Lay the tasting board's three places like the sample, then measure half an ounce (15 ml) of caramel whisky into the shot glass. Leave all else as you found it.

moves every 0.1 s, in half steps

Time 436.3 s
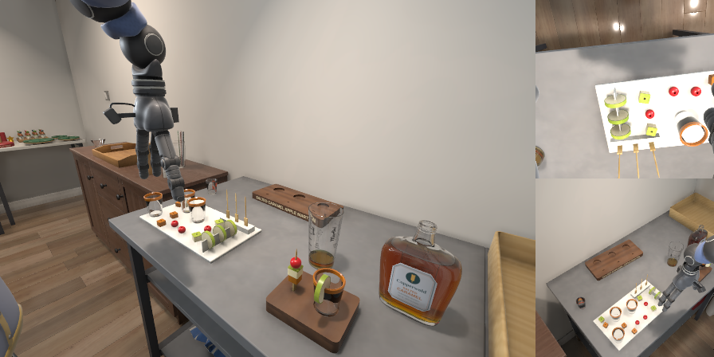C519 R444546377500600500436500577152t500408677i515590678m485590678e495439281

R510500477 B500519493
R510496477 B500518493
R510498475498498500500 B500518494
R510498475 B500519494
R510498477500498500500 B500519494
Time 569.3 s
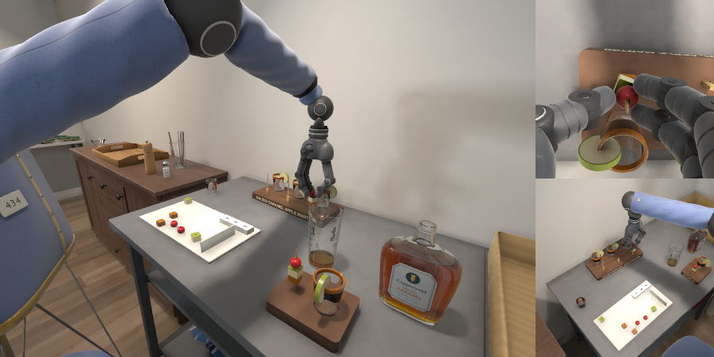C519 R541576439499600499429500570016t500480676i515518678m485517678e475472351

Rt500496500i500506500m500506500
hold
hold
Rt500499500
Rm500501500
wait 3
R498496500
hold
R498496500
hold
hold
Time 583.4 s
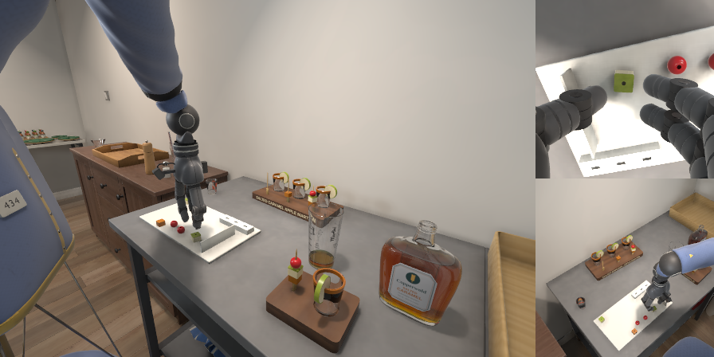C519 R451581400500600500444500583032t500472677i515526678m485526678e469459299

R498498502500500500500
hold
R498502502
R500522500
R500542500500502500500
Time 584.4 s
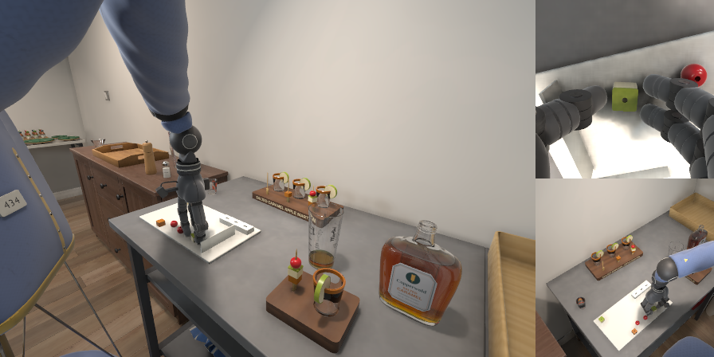C519 R451594400500600500445500583032t500472677i515526678m485526678e474465302

R498502502
hold
Rt500505500i500495500m500495500
Ri500494500m500494500
Rt500505500i500494500m500494500
Rt500505500i500494500m500494500
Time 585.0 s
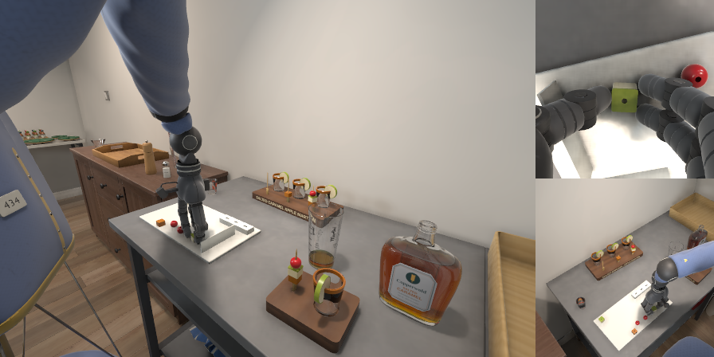C519 R451594400500600500445500583022t500477677i515521678m485521678e474466302

Rt500505500i500494500m500494500
Rt500501499i500498499m500498499
Rt500504498i500497498m500497498
Rt500507497i500495498m500495498
Ri500496498
hold
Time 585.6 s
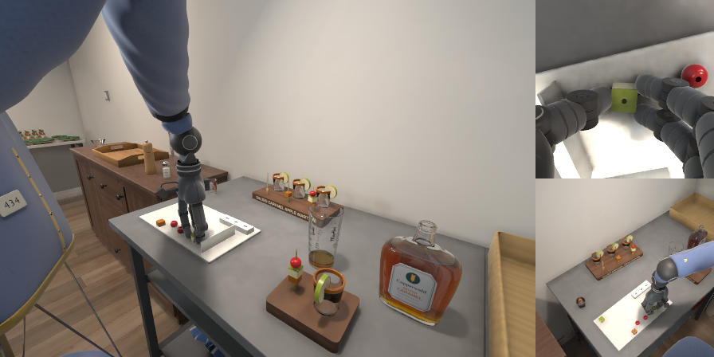C519 R451594400500600500445500583018t500478676i515519678m485519678e474466302

hold
R500472502m500495498
R507446507
R526438526500498500500e480472499
R550448544498496500500e487476520
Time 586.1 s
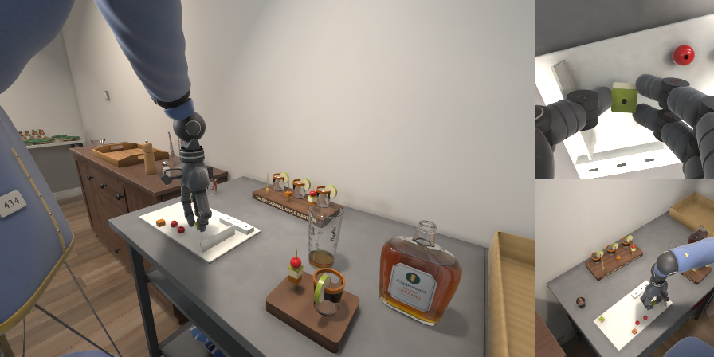C519 R455584403500600500444500583018t500478676i515519678m485519678e471461301

R569458562498494500500e496486538
R578464569500494500500e501492547
R580468571500494498500e502492553
R578468571500492498500e501492559
R580468571500492498500e500494563
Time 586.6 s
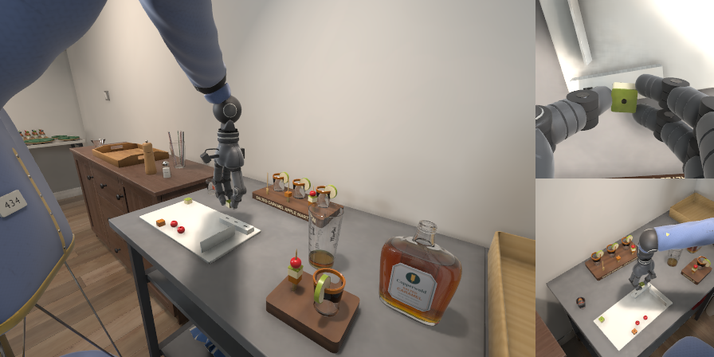C519 R476576421499600500439499579018t500478676i515519678m485519678e470458314

R580470569500494498500e498496564
R580470569500494498500e497496568
R580468571501494496500e495498572
R580468571501494496500e494498578
R580470571500494498500e491502582
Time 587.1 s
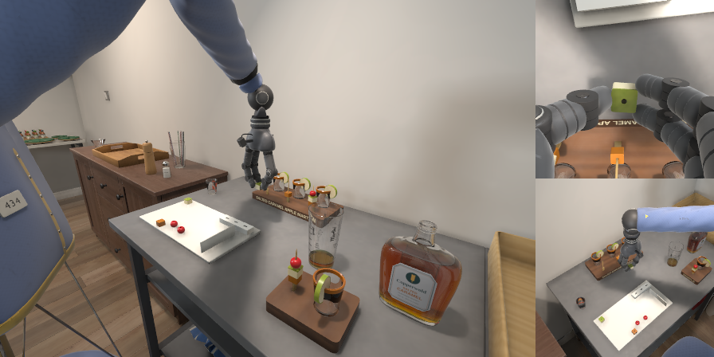C519 R498568439499600500434500576018t500478676i515519678m485519678e469456333

R580468571500494498500e490504588
R580470571500492498500e487508593
R578470571501492496500e484510599
R573472566501494496500e480514598
R557478552501496496500
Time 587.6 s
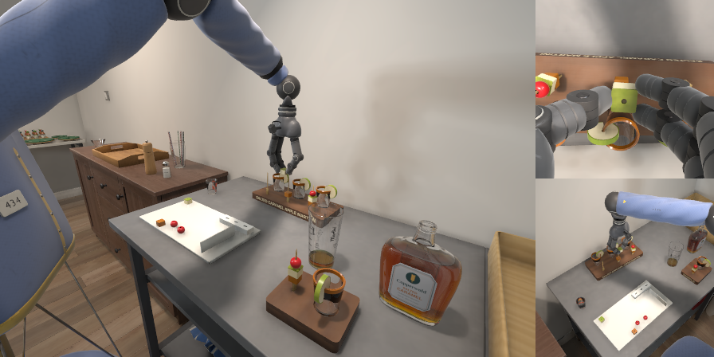C519 R519561457499600500430499572018t500478676i515519678m485519678e464458358

R539484535
R520490517
hold
hold
hold
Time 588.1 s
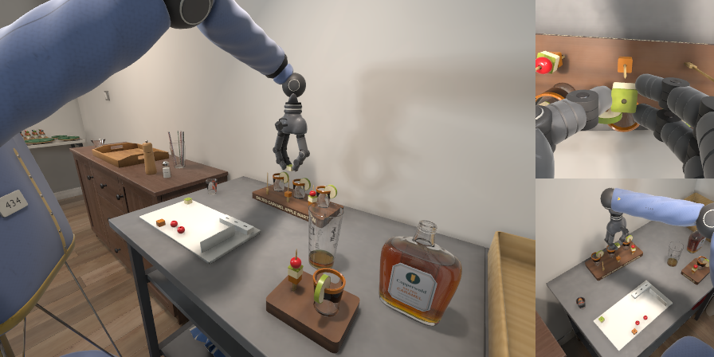C519 R523559460500600500430500571018t500478676i515519678m485519678e463459365

R490512496
R487526492500498500500
R489532492
R494528497
R494530501
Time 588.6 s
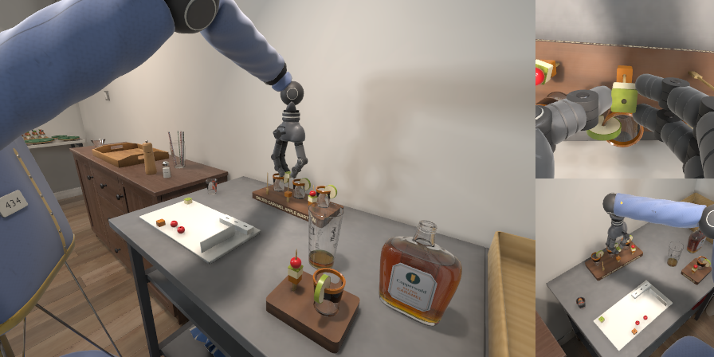C519 R521566459500600500429500570018t500478676i515519678m485519678e466461362

R496534501
R498546502
R498556502e519532505
R498550502
R498532502t500505499i500497500m500496499
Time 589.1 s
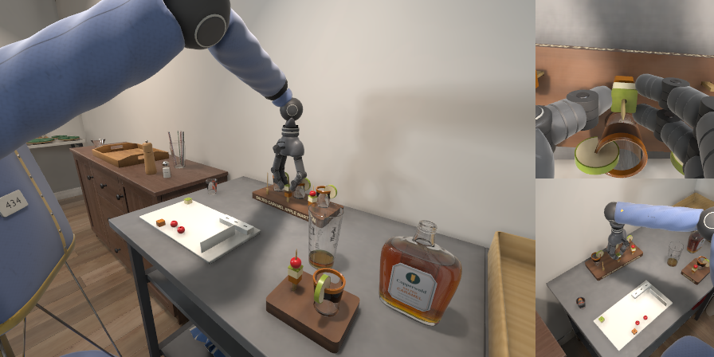C519 R521579459500600500429500570018t500478676i515519678m485519678e470467362

R496514499t500502500i500499500m500499500
Rt500499500i500501500m500501500
Rt500498500i500502500m500502500
R498498502t500497499i500503499m500503499
Rt500496500i500504500m500504500
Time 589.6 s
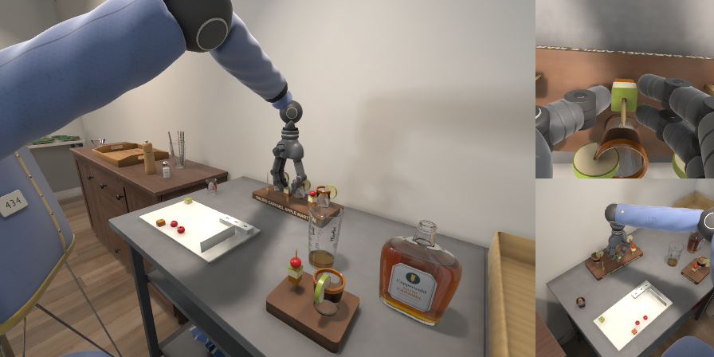C519 R521580459500600500429500570024t500475676i515521678m485521678e470468361

Rt500498500m500504500
hold
hold
Ri500501500
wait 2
R498472502
R498446500
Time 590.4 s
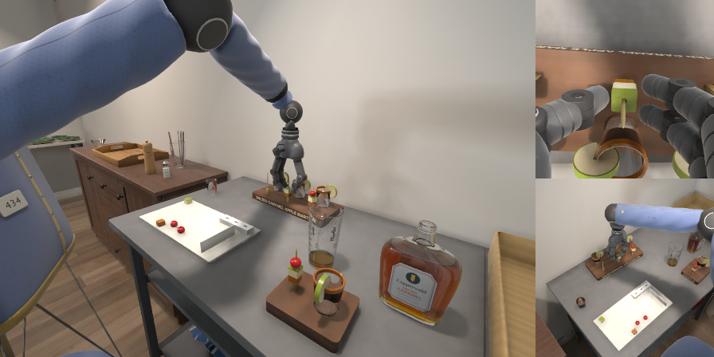C519 R521579459500600500429500570029t500474677i515525678m485525678e470468361

R494430499
R486434496500502500500t500501500i500499500m500499500
R464452486500510500500
R435476474498518500500e499478457
R415498464498522500500m500499500e507486442
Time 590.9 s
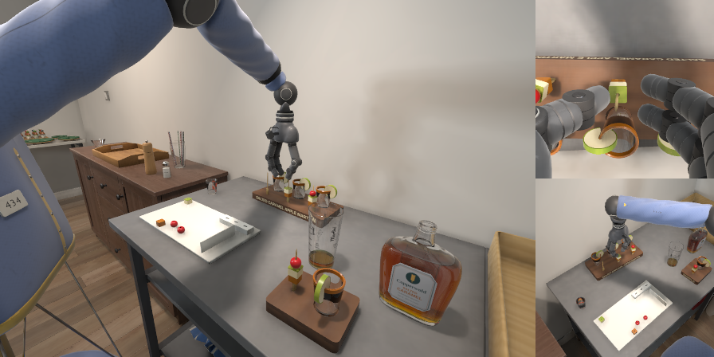C519 R514566456501600500434500575027t500475677i515524678m485524678e467460355

R405510459500524502500e514498435
R401518458500524502500e518506436
R403518458500524502500e517508442
R401518460500526502500e517510446
R401518458500526502500e516514450
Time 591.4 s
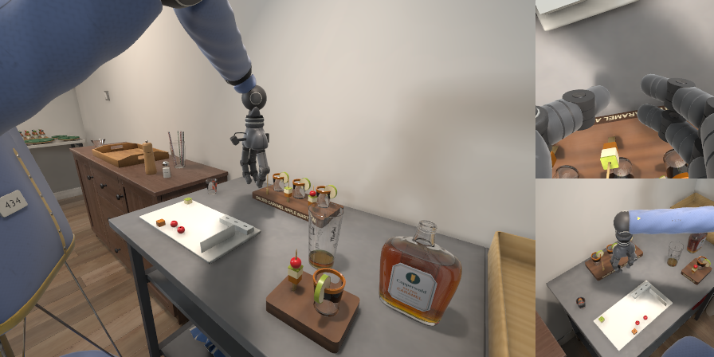C519 R490570445501600500452500588026t500475677i515524678m485523678e470459338

R401518458500526502500e515514456
R401518458499524504500e514514460
R401518458499524504500e514514466
R403518458500524502500e511514469
R401518458500526502500e510516475
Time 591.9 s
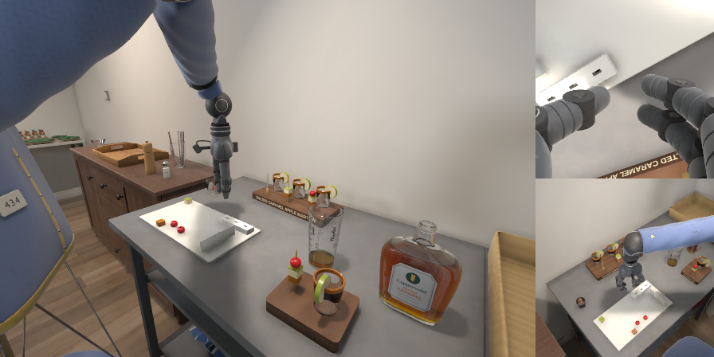C519 R464575434501600501473500596026t500475677i515524678m485523678e472461327

R401518458499526504500e508514477
R403518460499524504500e507510483
R403518460498524502500
R405516461500524502500
R411516462500522502500e507510493
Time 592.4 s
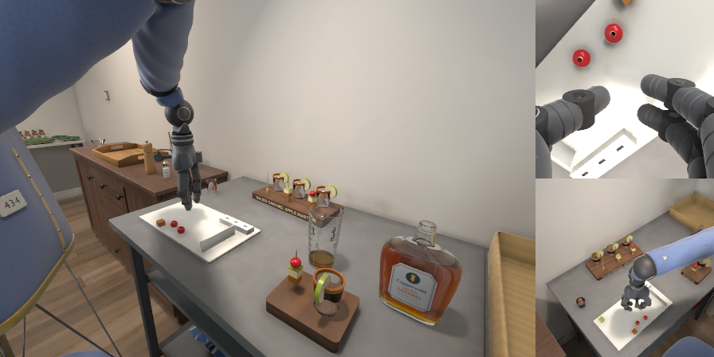C519 R439580423501600500496500600026t500475677i515524678m485523678e473462324

R432512471499518504500e503506496
R452508482497512504500
R475504492498506502500
hold
hold
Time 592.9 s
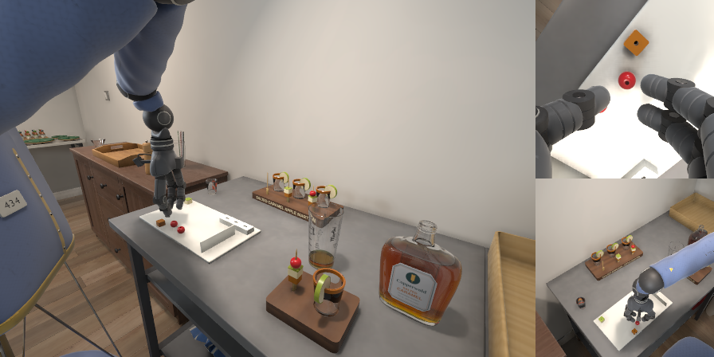C519 R429582418501600500505500600026t500475677i515524678m485523678e473462325

hold
R498522500
R498544500
R498550500
R498540502
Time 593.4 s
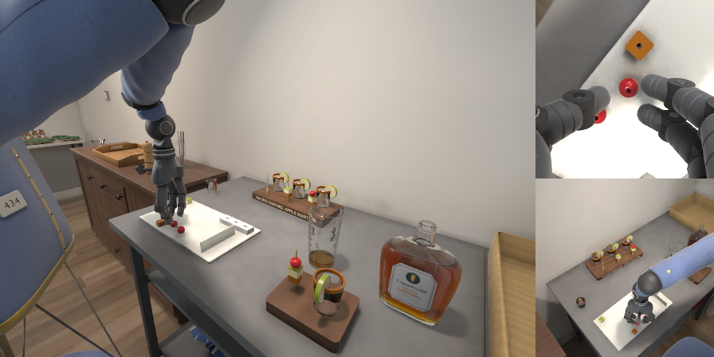C519 R429589418500600499505501600026t500475677i515524678m485523678e476467327

R496530501502500500500
R498522502e508516499
R498510500
hold
R498500502500500500500
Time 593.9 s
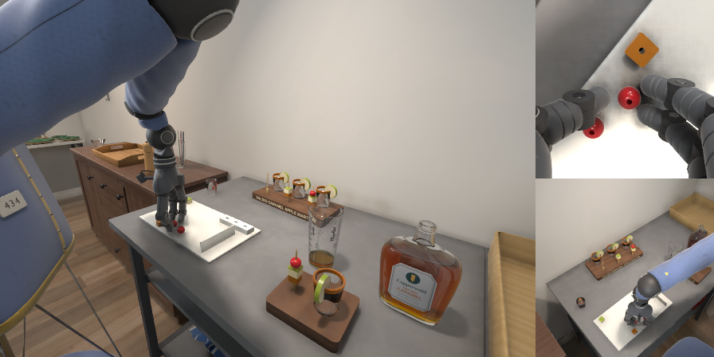C519 R429594418500600500505500600026t500475677i515524678m485523678e478470328

Rt500504500i500496500m500495500
Rt500505500i500495500
Ri500495500m500495500
Rt500505500i500495500m500494500
Rt500505500i500495500m500495500
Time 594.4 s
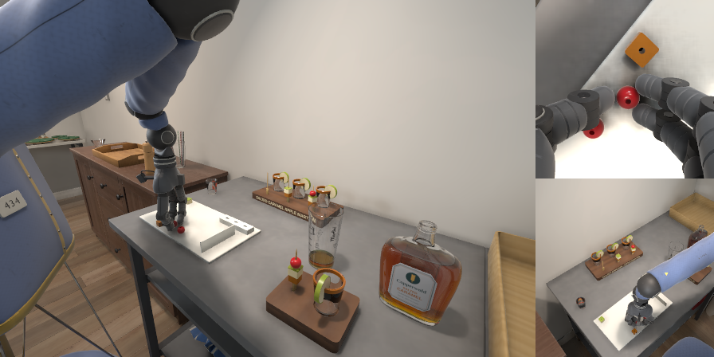C519 R429594418500600500505500600016t500480677i515518678m485518678e478470328

Rt500505500i500495500m500494500
Rt500499500i500495500m500499500
Rt500502499i500498499m500498499
Rt500506498i500497498m500496498
Rt500507498m500495498
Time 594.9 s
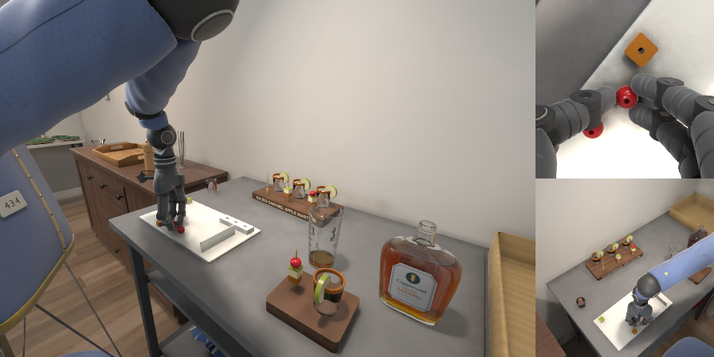C519 R429594418500600500505500600011t500481677i515515678m485515678e478470328

Ri500497499
hold
Ri500497499
hold
hold
R500474502
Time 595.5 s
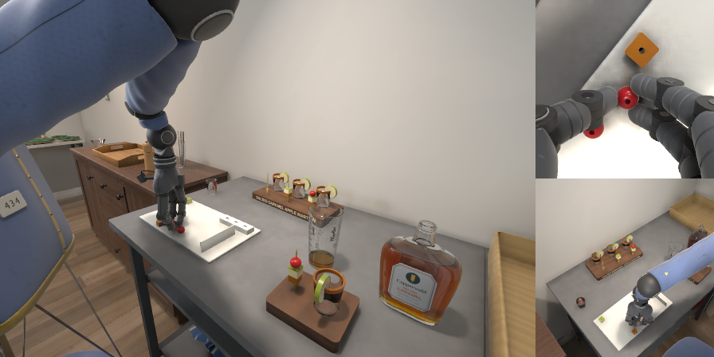C519 R429594418500600500505500600010t500483676i515514678m485515678e478470328

R507450505500498500500
R532440515500492500500
R558448528500484500500e487478480
R581460539500478500500e491484491
R592468545500476498500e494490499
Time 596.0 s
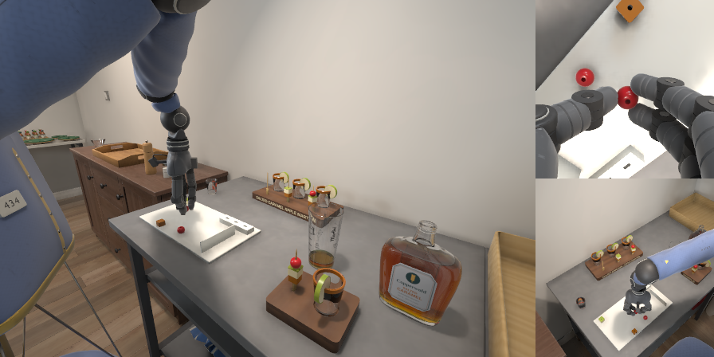C519 R440582423499600500495500600010t500483676i515515678m485515678e475464324

R596472546500476498500e495494507
R596472544500476498500e494494513
R594470543500476498500e495492519
R594470543500474498500e494492525
R594472547500474498500e478472535
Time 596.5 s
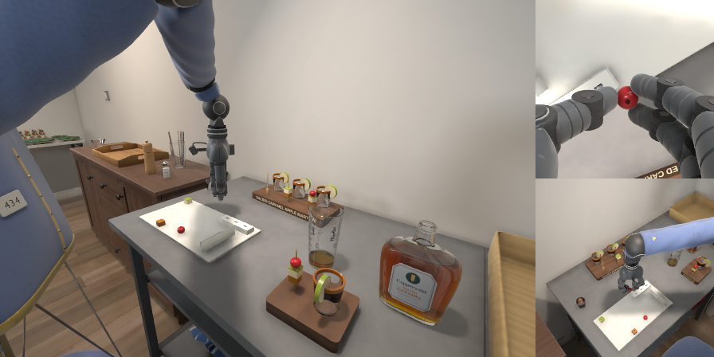C519 R466575434498600500472500596010t500483676i515515678m485515678e473462328

R594474545501476496500e467458543
R596470546501476496500e472466548
R596468546501474496500e484484550
R596472544500474498500e489496555
R596472546500476498500e486498561
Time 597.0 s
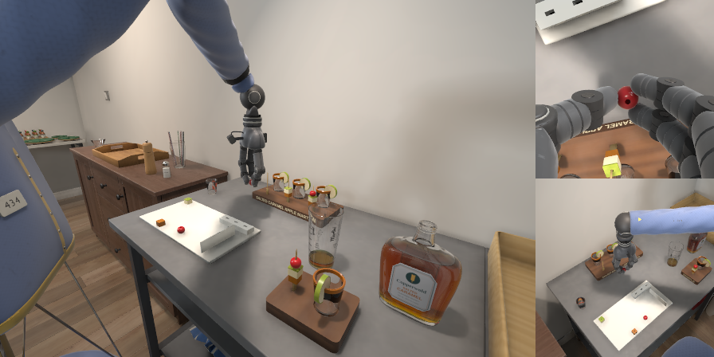C519 R492568445498600500451500587010t500483676i515515678m485515678e467455341

R594472545501476496500e485500567
R594472545501476496500
R592472545501476496500
R586476542500476498500
R566482533500482498500
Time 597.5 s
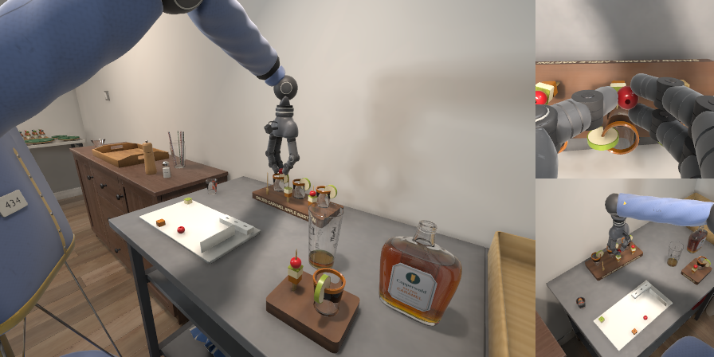C519 R517561456498600500433499574010t500483676i515515678m485515678e463456360

R543488523501488496500
R518492511
hold
hold
R498498502
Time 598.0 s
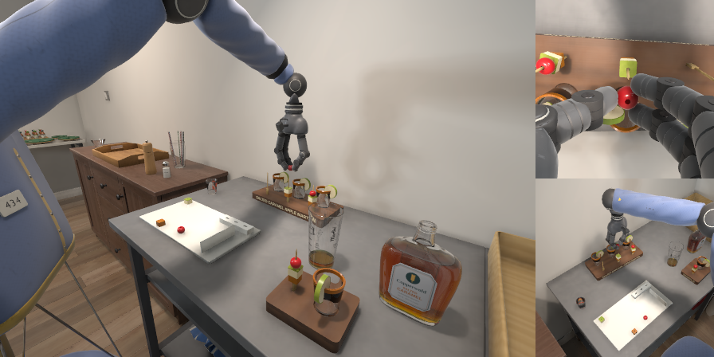C519 R523559459500600500429500571010t500483676i515515678m485515678e461457365

R498500502
R492512499500500500500
R487522494500500502500
R489526494
R494522497
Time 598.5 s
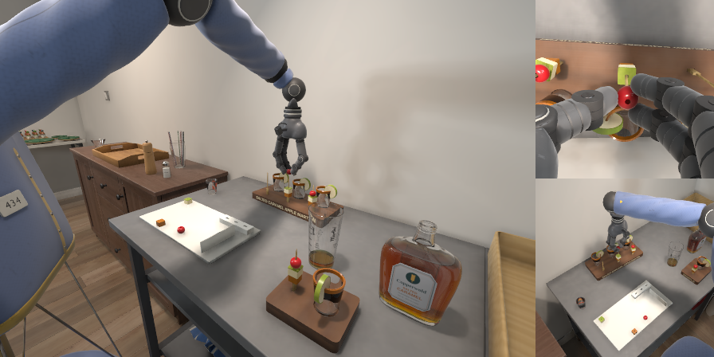C519 R522563458499600500429499571010t500483676i515515678m485515678e463459363

R496522499
R496524501
R496534501
R498542502
R498538500
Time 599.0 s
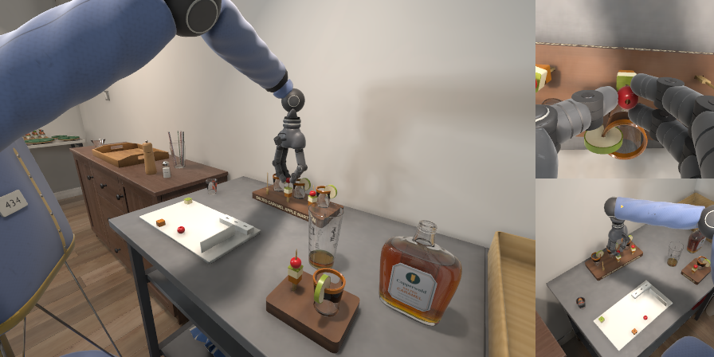C519 R522572458499600500429499571010t500483676i515515678m485515678e467463362

R498526500t500504498i500498499
R498512502t500501500i500499500m500499500
Rt500499500i500501500m500501500
Rt500498500i500502500m500502500
Rt500497500i500504500m500504500
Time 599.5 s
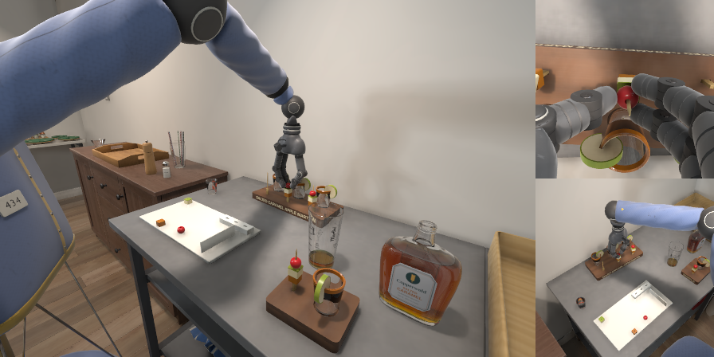C519 R522576458499600500429499571012t500481677i515516678m485516678e468465362

Rt500496500i500505500m500505500
Rt500495500i500506500m500507500
Rm500505500
Rt500498500
hold
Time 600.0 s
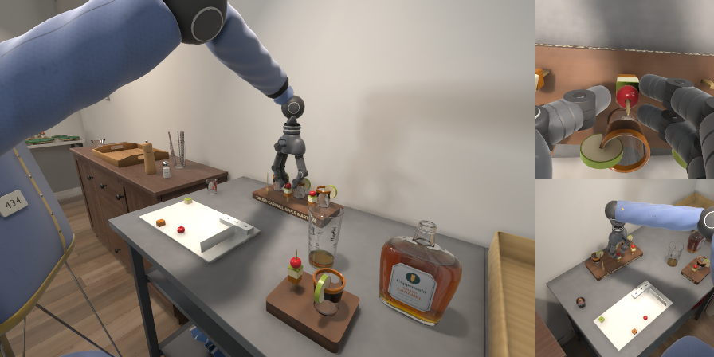C519 R522576458499600500429499571025t500476677i515523678m485523678e468465362

hold
hold
R498472500
R494446499t500498500i500503500m500502500
R477436494
R454452485500498500500t500498500
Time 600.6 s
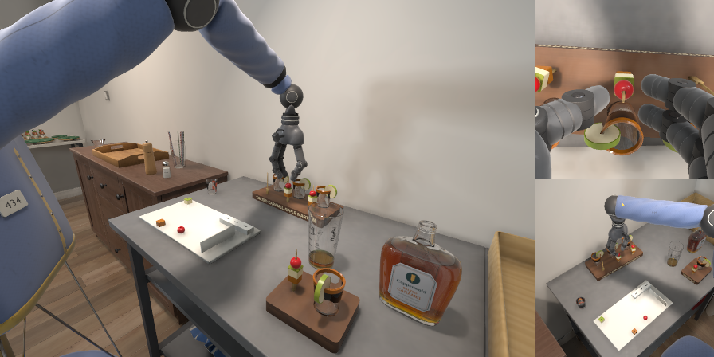C519 R519567457499600500429499571029t500474677i515525678m485525678e466461361

R429478475e495474455
R408502467e503482444
R398514466500498500500e507488442
R396516465
R396516465500498502500
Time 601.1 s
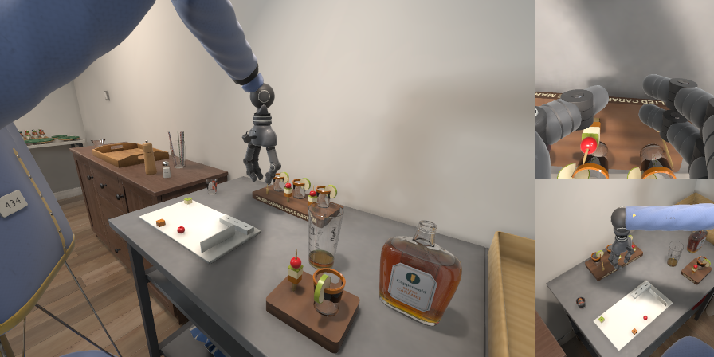C519 R495568448500600501428500570030t500473677i515525678m485525678e466455345

R396516465498498502500
R396516465498496502500e504498462
R396516465e504496464
R398516464500498502500e506500464
R396516465e507502471
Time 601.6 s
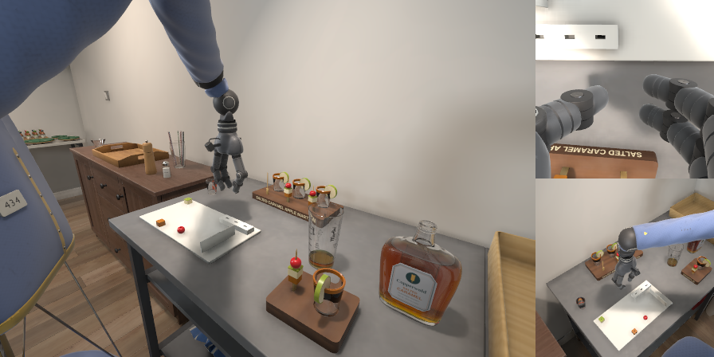C519 R469573439501600500427500568030t500473677i515525678m485525678e466453334

R396518465500498502500e504504474
R396516465e503502480
R396516465500496502500e504504485
R398516466e504504490
R396518463e503504496
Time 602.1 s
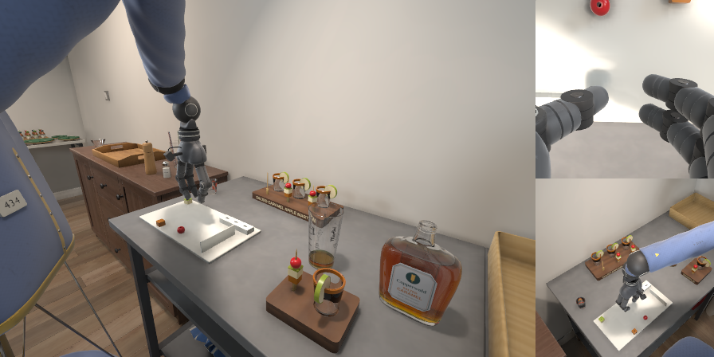C519 R442578430501600501425500566030t500473677i515525678m485525678e466452329

R396518465498498502500e502502500
R398516466e501502506
R406514469499498504500e501502508
R427510476499498504500e501500508
R452508484
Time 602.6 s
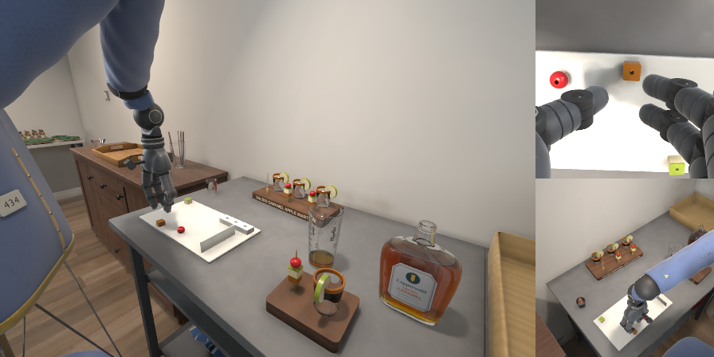C519 R420581421501600500424500565030t500473677i515525678m485525678e465451331

R475504494
hold
hold
hold
R496522501
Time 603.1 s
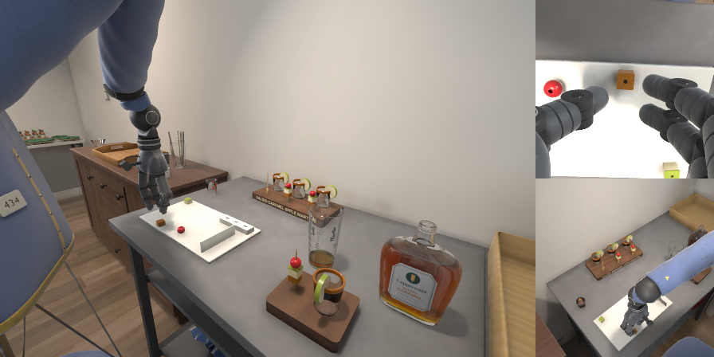C519 R418582421500600500424500565030t500473677i515525678m485525678e465451332

R496544501
R498550502
R498540502
R498530500500500498500e510516514
R498522500
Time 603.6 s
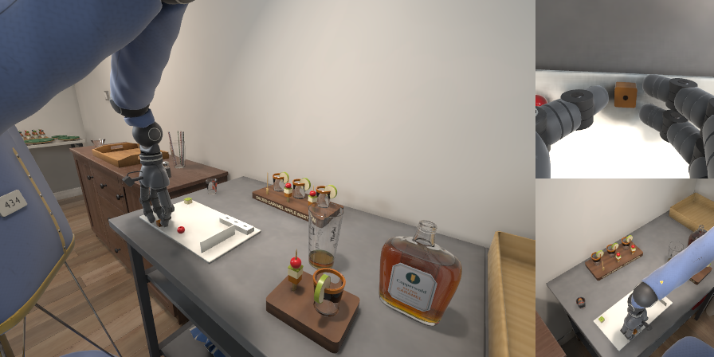C519 R418593421500600500424500565030t500473677i515525678m485525678e470458338

R498510502
hold
hold
Rt500505500i500495500m500494500
hold
Rt500505500i500495500m500494500
